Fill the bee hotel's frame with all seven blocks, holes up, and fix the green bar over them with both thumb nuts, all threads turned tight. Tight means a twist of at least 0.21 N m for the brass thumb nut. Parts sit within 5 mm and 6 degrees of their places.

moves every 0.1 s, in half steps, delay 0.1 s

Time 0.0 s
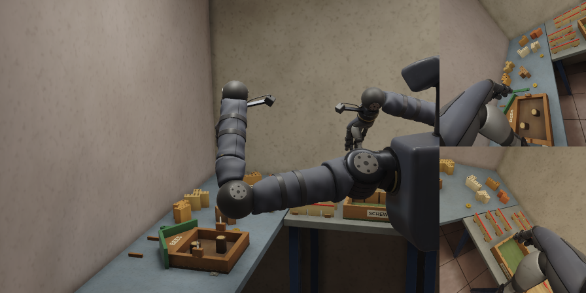C514 R608626725500600500482500598096t515488623i521606624m504606625r487607622l472604602e690601708 L508608664500600500518500402096t515512623i521394624m504394625r487393622l472396602e508616584

hold
R500494500 L500494500
R500480500e500482500 L500482500e500482500
R500464500e500464500 L500464500e500464500
R502452499e500454500 L502452499e498454501
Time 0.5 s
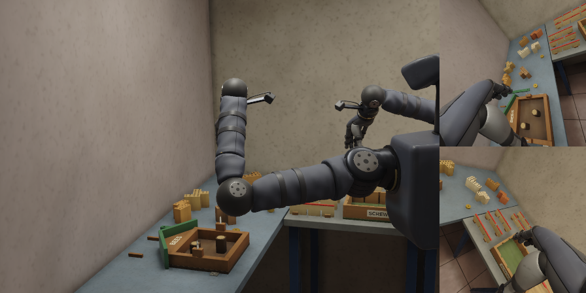C514 R608623725500600500482500598096t515488623i521606624m504606625r487607622l472604602e690599708 L508606664500600500518500402096t515512623i521394624m504394625r487393622l472396602e508614584

R502454499e500458500 L502452499e498458505
R502454499e500458500 L502454499e499458503
R500458500e500458500 L500456500e500456500
R500466500e500462500 L500466500e502462495
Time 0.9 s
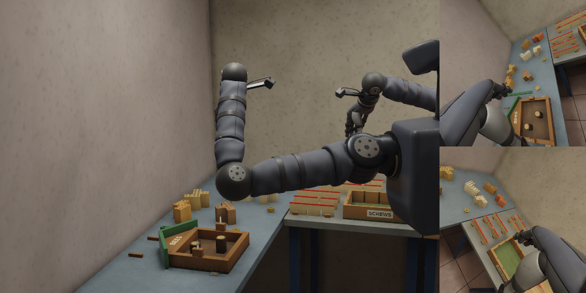C514 R608612725500600500482500598096t515488623i521606624m504606625r487607622l472604602e690589708 L509595664500600500518500402096t515512623i521394624m504394625r487393622l472396602e508605585

R500482500e503476501 L500482500e503476492
hold
hold
hold
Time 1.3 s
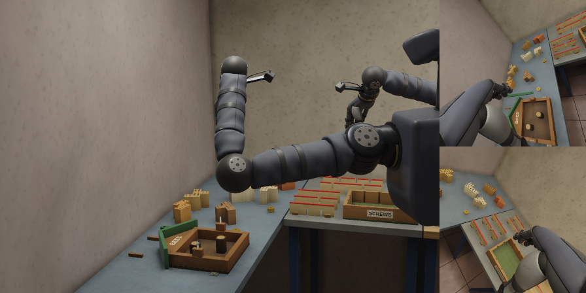C514 R608609725500600500482500598096t515488623i521606624m504606625r487607622l472604602e690584708 L509592664500600500518500402096t515512623i521394624m504394625r487393622l472396602e508599584

hold
hold
B500500507
L502498499 B500500523
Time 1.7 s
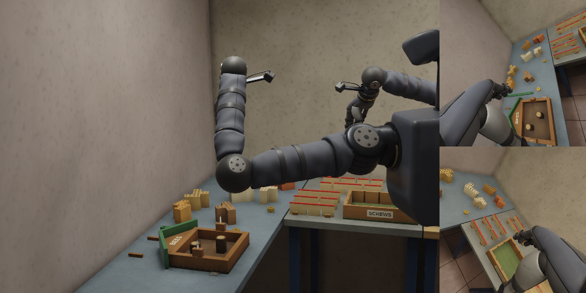C514 R608609725500600500482500598096t515488623i521606624m504606625r487607622l472604602e690584708 L508592664500600500518500402096t515512623i521394624m504394625r487393622l472396602e508599584

B500500540
R495498496 L495500496 B500500547
B500500541
B500500525
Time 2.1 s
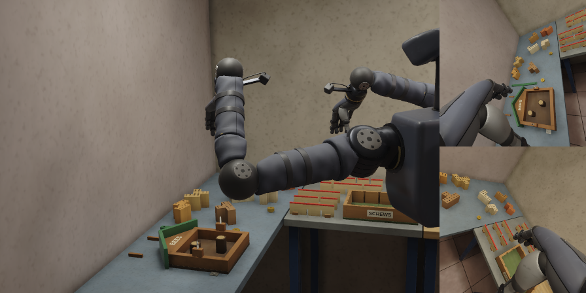C514 R594609720500600500471500596096t515488623i521606624m504606625r487607622l472604602e679584712 L502592648500600500529500404096t515512623i521394624m504394625r487393622l472396602e510599571

B502500510
R508502507 L508498507 B507500508
B515500518
B523501530
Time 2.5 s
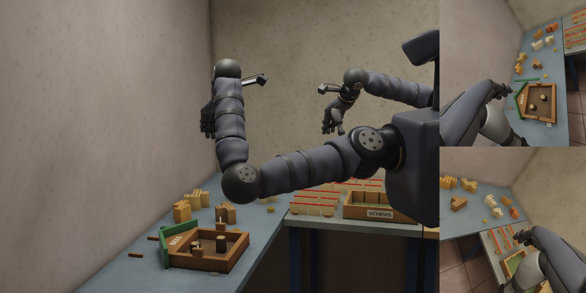C514 R589609719500600500467500594096t515488623i521606624m504606625r487607622l472604602e672584714 L500591643500600500533500406096t515512623i521394624m504394625r487393622l472396602e512599564

L491504500 B530501541
R491502500 B537502549
R496500500 B543502556
B548503563
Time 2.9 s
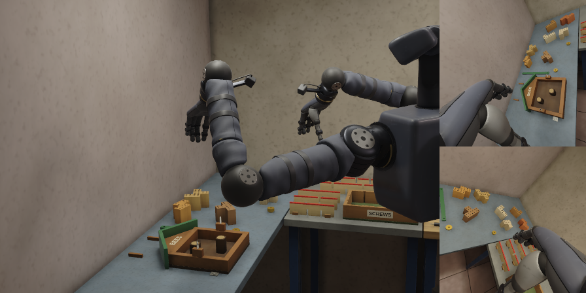C514 R567609723500600500455500589096t515488623i521606624m504606625r487607622l472604602e654584728 L489592636500600500545500411096t515512623i521394624m504394625r487393622l472396602e512599560

B552503569
L497500499 B556504574
B558504577
B560505580
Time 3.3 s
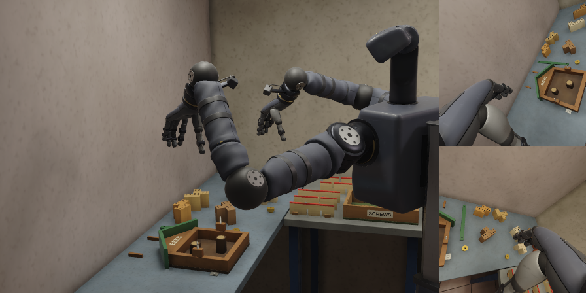C514 R533609725500600500437500578096t515488623i521606624m504606625r487607622l472604602e619584747 L476592623500600500563500423096t515512623i521394624m504394625r487393622l472396602e514599554

R498500496 B560505579
B560505578
B558504574
B555504571
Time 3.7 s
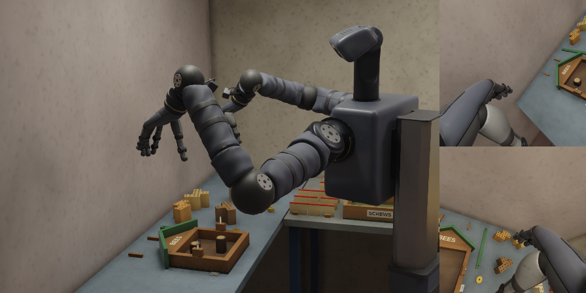C514 R495609718500600500420500560096t515488623i521606624m504606625r487607622l472604602e572584760 L464592605500600500580500440096t515512623i521394624m504394625r487393622l472396602e518600547

B551504567
B546503562
R504498498 B541503553
B535502545
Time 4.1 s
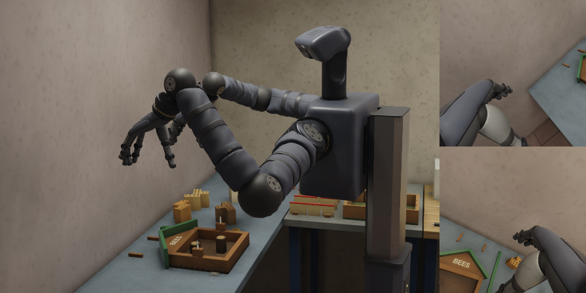C514 R465609705500600500410500543096t515488623i521606624m504606625r487607622l472604602e531584762 L457592588500600500590500457096t515512623i521394624m504394625r487393622l472396602e522599542

B528502536
R504498503 L504498503 B520501525
L504498503 B512501516
R506496503 L504498503 B505501508
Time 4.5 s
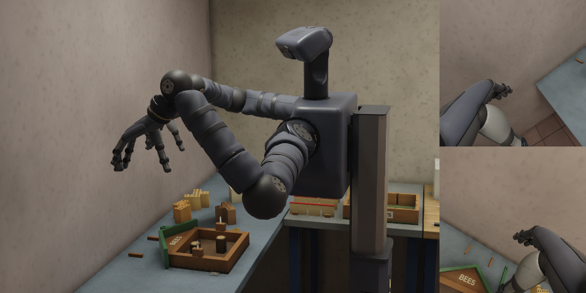C514 R451609697500600500406500534096t515488623i521606624m504606625r487607622l472604602e509584759 L455592580500600500594500466096t515512623i521394624m504394625r487393622l472396602e524599540

B501501514
R504498500 B499501531
R502500495 L503500496 B499501549
L503502492 B500501557
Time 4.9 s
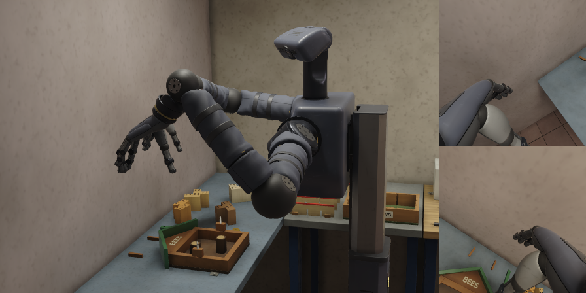C514 R450609691500600500404500528096t515488623i521606624m504606625r487607622l472604602e504584757 L460592574500600500596500472096t515512623i521394624m504394625r487393622l472396602e529599538

B500501555
B500501542
B500501523
L498496510
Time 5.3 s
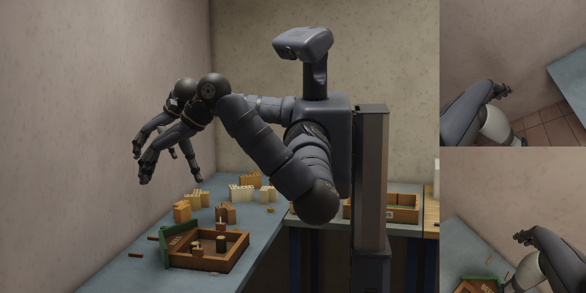C514 R448609669500600500401500514096t515488623i521606624m504606625r487607622l472604602e491584743 L475592556500600501599500486096t515512623i521394624m504394625r487393622l472396602e550600532

R498500510
hold
hold
L501500497
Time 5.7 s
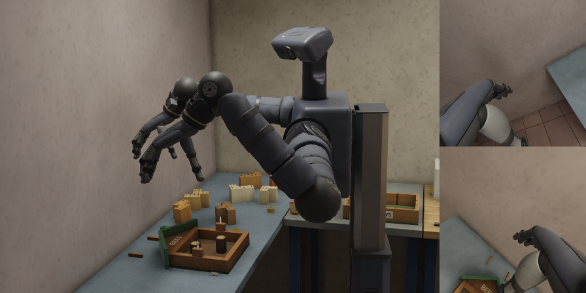C514 R448609671500600500401500514096t515488623i521606624m504606625r487607622l472604602e490584743 L475592557500600500599500486096t515512623i521394624m504394625r487393622l472396602e551599532

hold
hold
hold
hold
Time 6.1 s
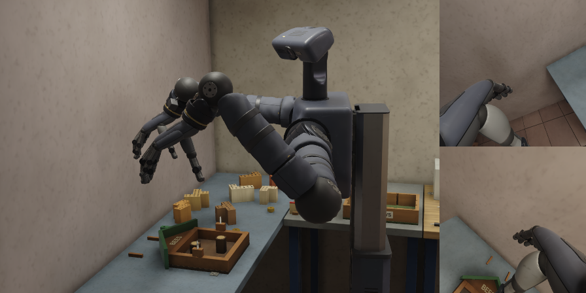C514 R448609671500600500401500514096t515488623i521606624m504606625r487607622l472604602e490584743 L475592557500600500599500486096t515512623i521394624m504394625r487393622l472396602e551599532

B500500500
hold
Ri501500500r500489501l500498501
Ri502500500m501500500r500458494l502476507
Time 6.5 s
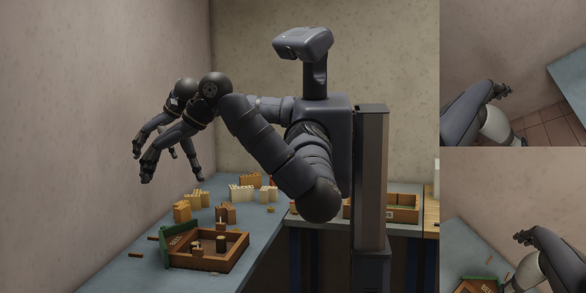C514 R448609670500600500401500514096t515488623i521606624m504606625r487607622l472604602e490584743 L475592557500600500599500486096t515512623i521394624m504394625r487393622l472396602e551599532

Rm502500500r502436467l506446496
Ri502500500m502500500r503447447l507438468
Rr502475452l504460454
Rl502487464
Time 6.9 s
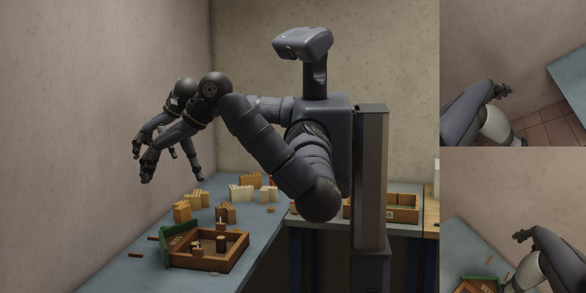C514 R448609671500600500401500514096t515488623i523605624m506606625r490540582l478542588e490584743 L475592557500600500599500486096t515512623i521394624m504394625r487393622l472396602e551599532

hold
Rt500501500i500499500m500499500r500500498l501501493
R506504515500506500500t500509501i500488501m500491500e504490512
R516512539500516500500t500511501i500485501m500488500e512474536
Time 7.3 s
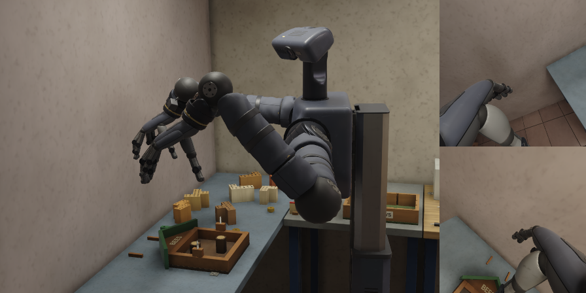C514 R448609671500600500401500514096t515489623i524604625m506606625r490540567l479539561e490584743 L475592557500600500599500486096t515512623i521394624m504394625r487393622l472396602e551599532

R527520565500526500500t500515501i500486500m500488500e522460554
R536526585500534500500t500513500i500489500m500488500e531454567
R538530595500538500500t500513500i500488500m500488500e539448570
R539530597500538500500t500514500i500489500m500488500e544444567
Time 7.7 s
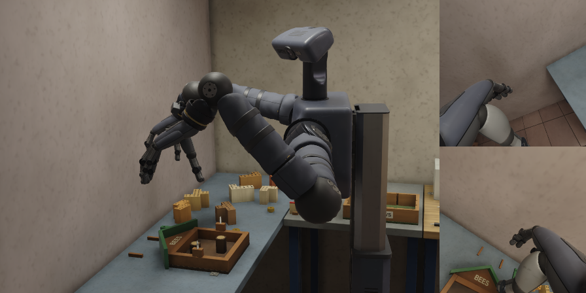C514 R454614686500600500406500535068t515505624i524586625m506590625r490540567l479539559e494577754 L475592557500600500599500486096t515512623i521394624m504394625r487393622l472396602e551599532

R539530597499540498500t500506500i500495500m500489500e547452564
R539530597499540498500t500504500i500496500m500495500e547460555
R539532597502540499500t500503500m500496500e543476552
R539530597502540499500i500497500r500500499e544480549
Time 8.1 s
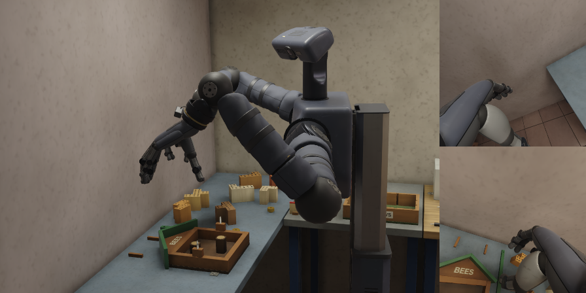C514 R463621707499600499420500561049t515514624i524578625m506579625r490540567l479539559e504567768 L475592557500600500599500486096t515512623i521394624m504394625r487393622l472396602e551599532

R539530597501540497500t501512498i499493499m500494498r500500497l500500498e547486550
R539530597501540497500t500503500i500498500m500498500r500500499l500499500e546502553
R539532597502540499500t500499500i500502500m501500500e548500549
R538532595500538500500m500502501r500500501l500500501e552500547
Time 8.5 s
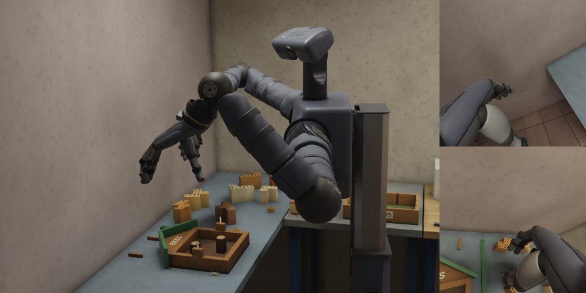C514 R471628728500600500442500582037t516522624i523573625m506575625r490540565l478539559e514565779 L475592557500600500599500486096t515512623i521394624m504394625r487393622l472396602e551599532

R538530595500538500500e554512551
R539530597502540499500e554526551
R539532597502540499500e558528551
R539532597500540500500
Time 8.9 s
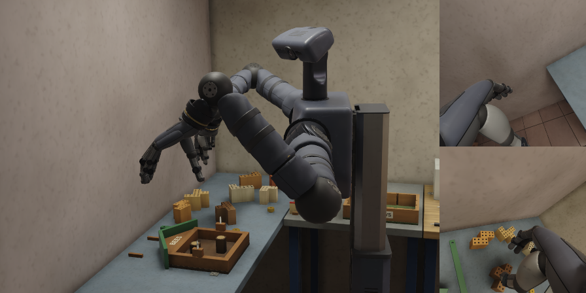C514 R480635749500600500469500595044t515517624i524577625m506576625r490540566l478539559e526567790 L475592557500600500599500486096t515512623i521394624m504394625r487393622l472396602e551599532

R539530597502540499500
R539532597502538499500
R539532597502538499500
R539532597500540500500
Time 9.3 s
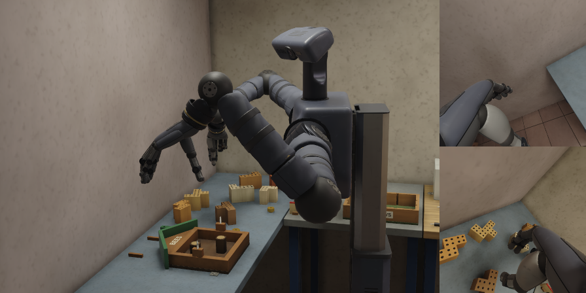C514 R488641770500600500497500600044t515517624i524577625m506576625r490540566l478539559e540575800 L475592557500600500599500486096t515512623i521394624m504394625r487393622l472396602e551599532

R538530595500540500500
R538530595502540499500
R539532597502540499500
R539532597500540500500
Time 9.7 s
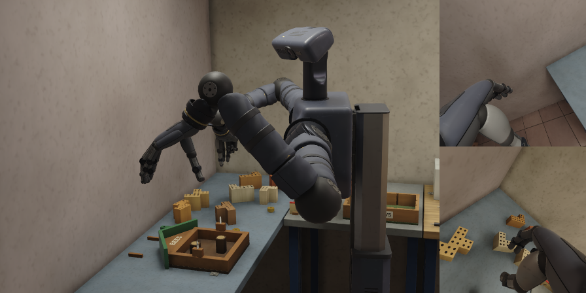C514 R497648791500600500527500596044t515517624i524577625m506576625r490540566l478539559e555584806 L475592557500600500599500486096t515512623i521394624m504394625r487393622l472396602e551599532

R539532597500538500500
R539530597503538501500
R540530594503540501500
R538530595502540499500
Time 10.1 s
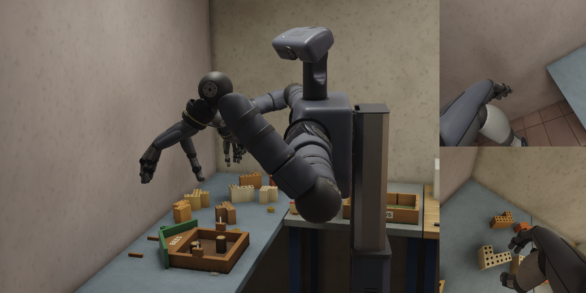C514 R505655812500600500554500584044t515517624i524577625m506576625r490540566l478539559e567590808 L475592557500600500599500486096t515512623i521394624m504394625r487393622l472396602e551599532

R538530595500540500500
R538532595500538500500
R539532597502538499500
R539530597502540499500
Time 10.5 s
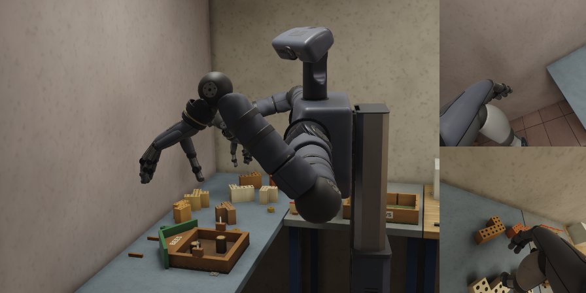C514 R514662832500600499576500565044t515517624i524577625m506576625r490540566l478539559e571592808 L475592557500600500599500486096t515512623i521394624m504394625r487393622l472396602e551599532

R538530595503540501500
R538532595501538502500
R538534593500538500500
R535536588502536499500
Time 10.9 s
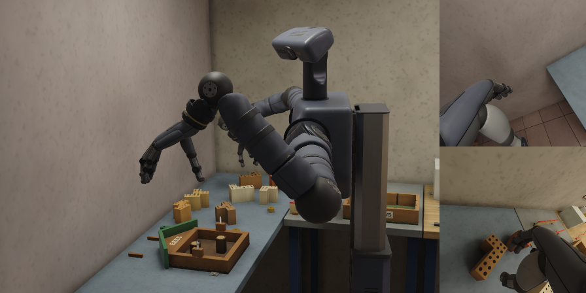C514 R522669853500600499592501539044t515517624i524577625m506576625r490540566l478539559e566593808 L475592557500600500599500486096t515512623i521394624m504394625r487393622l472396602e551599532

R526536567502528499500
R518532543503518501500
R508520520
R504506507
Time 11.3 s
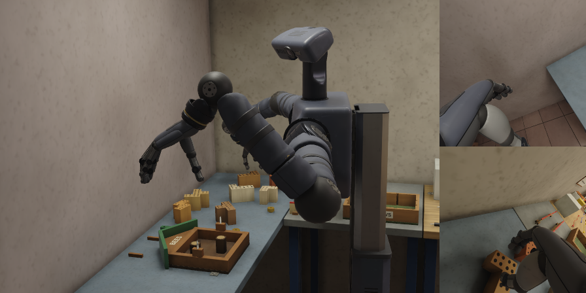C514 R527677866500600500598500522044t515517624i524577625m506576625r490540566l478539559e554597806 L474592557500600500599500486096t515512623i521394624m504394625r487393622l472396602e551599532

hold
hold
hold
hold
